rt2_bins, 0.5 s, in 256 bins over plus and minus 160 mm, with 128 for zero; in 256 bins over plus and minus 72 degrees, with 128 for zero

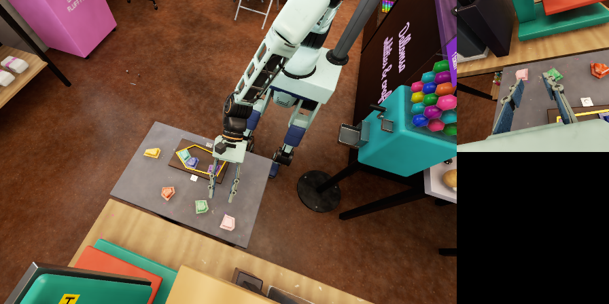R 596 -56 74, 75 16 -64, 21 -98 0, 50. Base. Camera 757 26 745, -41 -17 -90, -42 91 2

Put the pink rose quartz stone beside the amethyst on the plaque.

0 179 168 113 129 127 145 163 128 128 128
